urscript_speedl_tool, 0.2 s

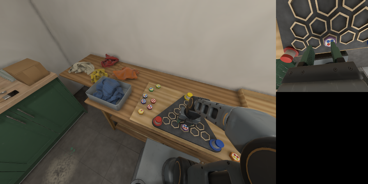R 279 547 227, 0 100 -1, 92 -1 -40, 49. Base. Camera 635, 0 76 65, 100 0 0

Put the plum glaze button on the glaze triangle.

speedl(in_tool([0.059, -0.228, -0.056, -0.01, 0.01, 0.01]), a=5)
rq_move(103)
set_base([0.000, 0.000, 0.00])
